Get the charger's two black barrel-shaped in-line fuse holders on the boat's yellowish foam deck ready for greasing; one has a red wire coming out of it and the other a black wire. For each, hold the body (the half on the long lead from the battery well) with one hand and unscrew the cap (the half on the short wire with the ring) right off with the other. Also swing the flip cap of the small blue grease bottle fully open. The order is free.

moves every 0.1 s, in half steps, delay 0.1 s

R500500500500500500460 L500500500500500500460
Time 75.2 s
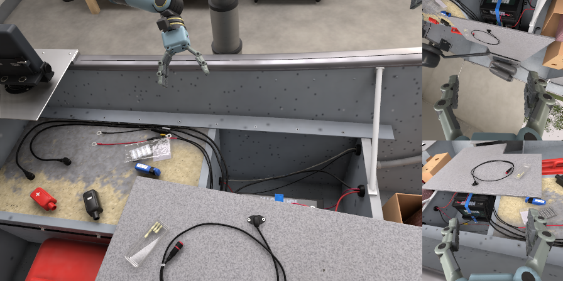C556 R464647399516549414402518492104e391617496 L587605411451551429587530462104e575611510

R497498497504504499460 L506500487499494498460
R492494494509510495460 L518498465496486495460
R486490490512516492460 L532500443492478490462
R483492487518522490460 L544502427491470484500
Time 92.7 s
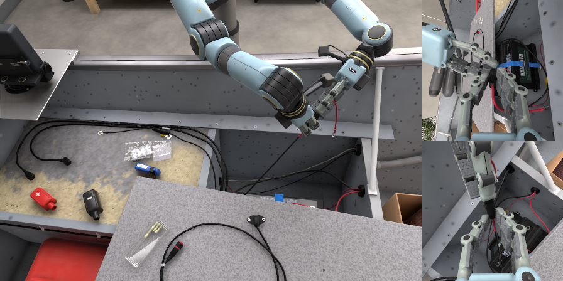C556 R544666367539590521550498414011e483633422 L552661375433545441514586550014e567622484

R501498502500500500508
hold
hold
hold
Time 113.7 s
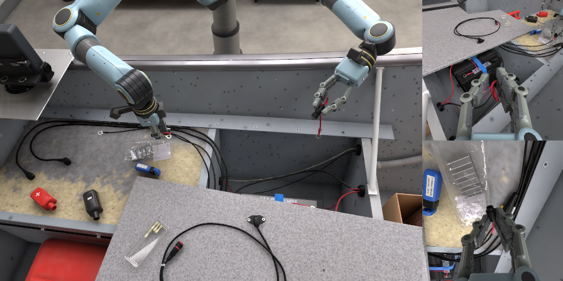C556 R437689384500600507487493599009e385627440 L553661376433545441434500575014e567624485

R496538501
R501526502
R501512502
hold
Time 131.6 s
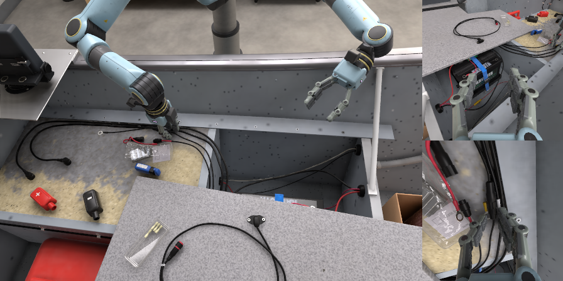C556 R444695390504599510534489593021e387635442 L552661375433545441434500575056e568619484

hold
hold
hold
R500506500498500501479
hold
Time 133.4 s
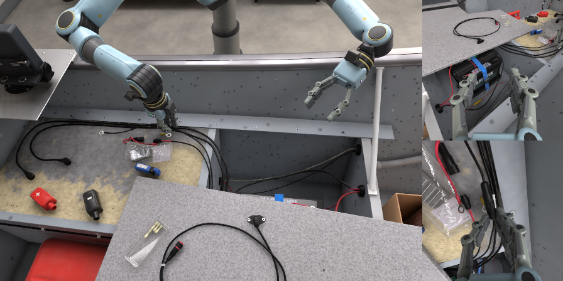C556 R444687391504599510535489593011e385626440 L552661375433545441434500575056e568620484

hold
hold
hold
R504480492499506496500
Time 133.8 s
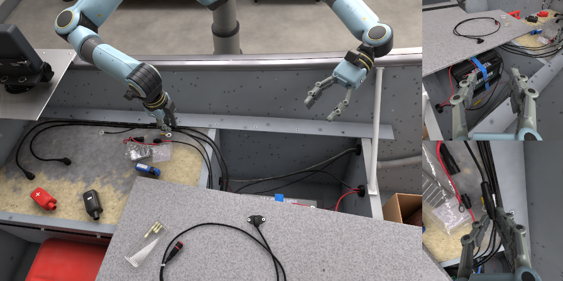C556 R444687391504599511535489593011e385627440 L552662375433545441434500575056e568620484

R512464479502514493500
R524454458504530486500
R538454441506546481500
R552452426510560478500
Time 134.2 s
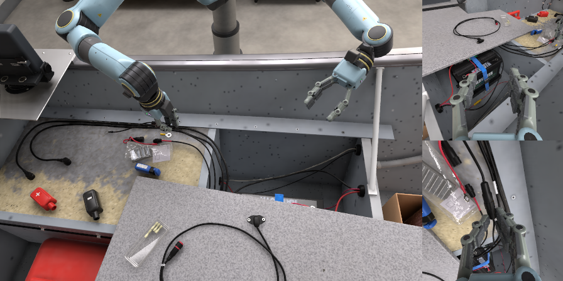C556 R449678383516598511552482583011e388628437 L552662375433545441434500575056e568620484

R565452420515568476500
R574456423521572481500
R583462431527574485500
R592472441532574490500
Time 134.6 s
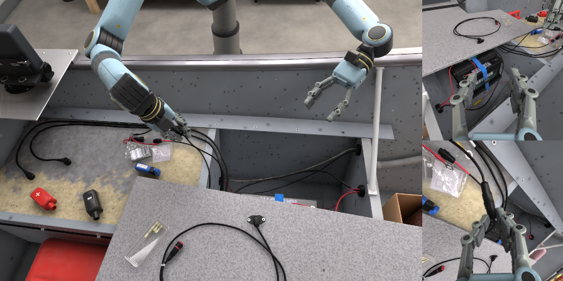C556 R463669366537592513582461542011e409640427 L552662375433545441434500575056e568620484

R601482448536572495500
R610490458538572500500
R617496466540570506500
R621502478542568512500
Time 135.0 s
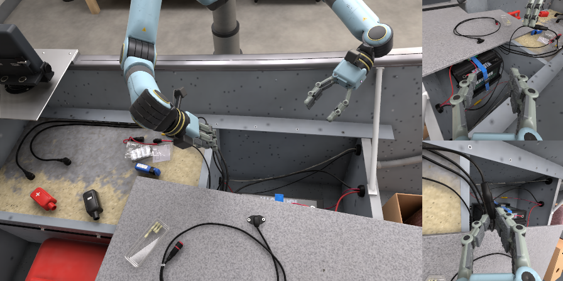C556 R486666356546587517588456483011e436641418 L552662375433545441434500575056e568620484

R623506485538566515500
R624512493533564519500
R622516500532562521500
R618518508526558523500
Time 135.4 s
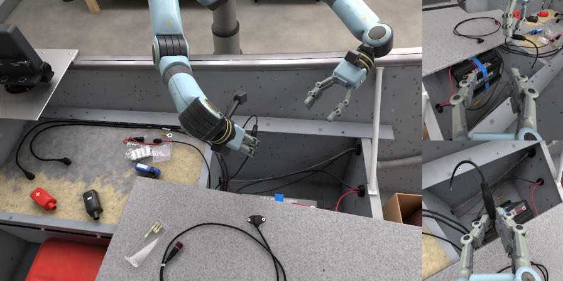C556 R512669353544587521573479435011e460635415 L552662375433545441434500575056e568620484

R611516517522550522500
R595506528514538518500
R579494535508526512500
R563486538504514505500
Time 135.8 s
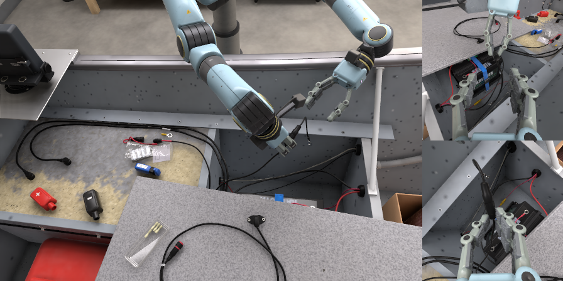C556 R533670358538590519552496415011e476631418 L552662375433545441434500575056e568619484

R548482539
R536482533
R525486526
R513492515
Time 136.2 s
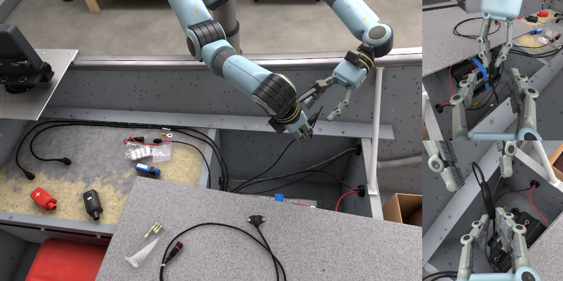C556 R541667365538590519550497414011e481634421 L552662375433545441434500575056e568619484

R504496505
hold
hold
hold
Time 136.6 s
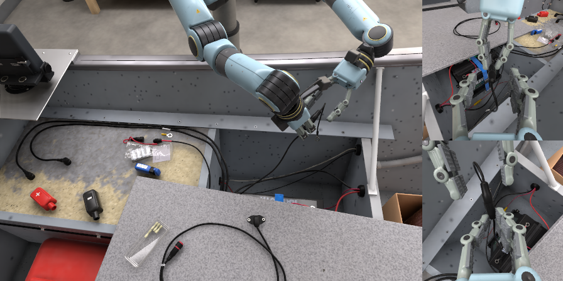C556 R542667365538590519550497414011e481634422 L552662375433545441434500575056e568619484

hold
hold
R504496505502500499500 L501500502476516478472
R509494508505500496500 L501500502452532457500
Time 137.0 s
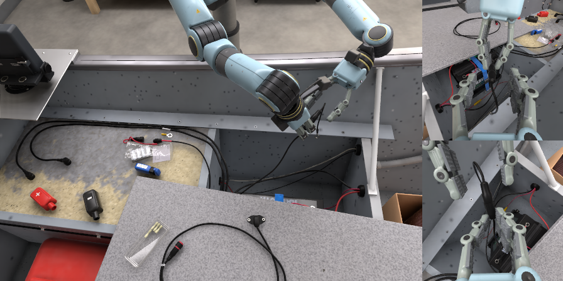C556 R542666366539590520550498414011e481633422 L552662375433545441438509578055e568620484

R511492509505500496500 L499500503444540449500
R509492508503500497500 L498498501444540449500
R506496506503500497500 L500498500444538449500
L501500502444538449500
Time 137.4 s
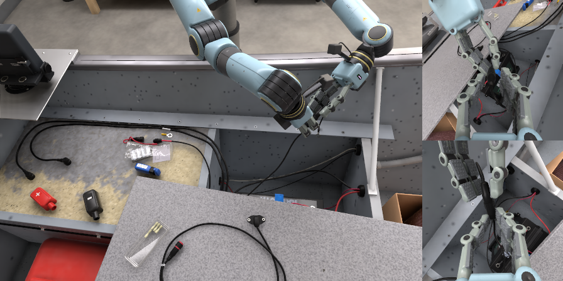C556 R544666367541588523550499414011e482633422 L552662375433545441474560576028e567621484

L498498501444540449500
L498498501447538452500
R498498501 L501498502467524469500
L501500502488508489500
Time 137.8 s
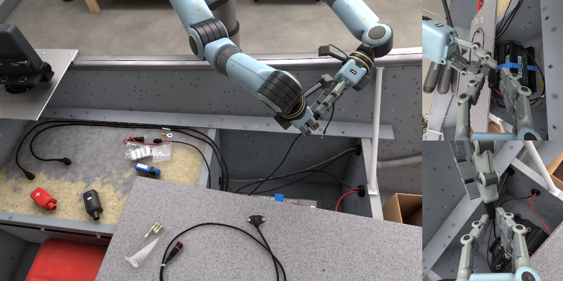C556 R544666367541588523550499414011e482633421 L552662375433546441514585550028e568620484

hold
hold
hold
hold
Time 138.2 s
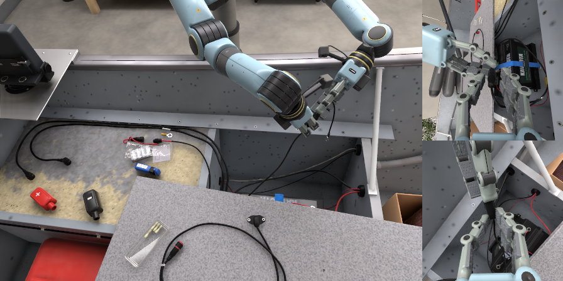C556 R544666367541588523550499414011e482633421 L552662375433545441515586549028e568620484

L499498503500500500472
hold
hold
hold
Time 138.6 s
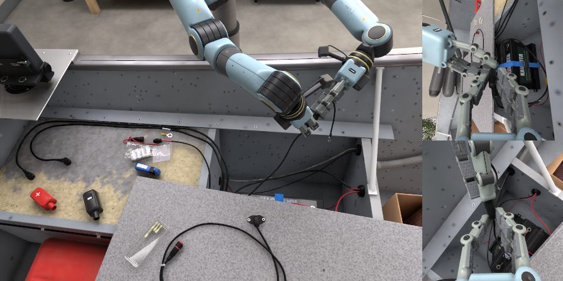C556 R544666367541588523550499414011e482633422 L552662375433545441514586549015e567622484

hold
hold
hold
hold
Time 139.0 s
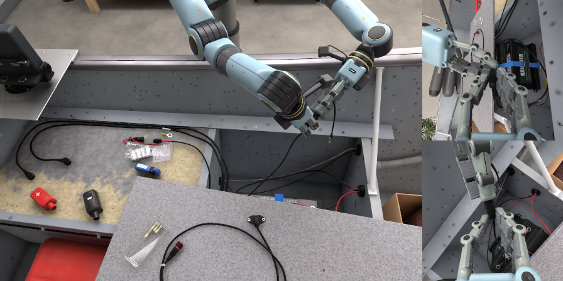C556 R544666367541588523550499414011e482633422 L552662375433545441514586549014e567622484

hold
R500498500500500500510
R500498500500500500508
hold
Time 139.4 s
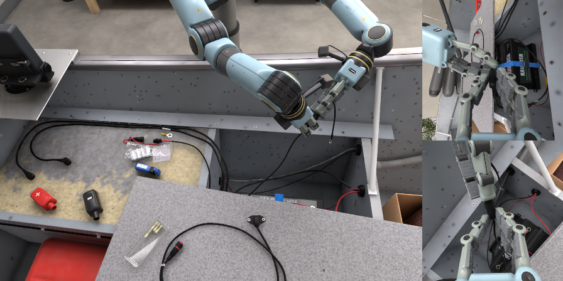C556 R544666367541588523551499414018e482633421 L552662375433545441514586550014e567622484

hold
R501500502
R504504505 L500498500
R504506505
hold
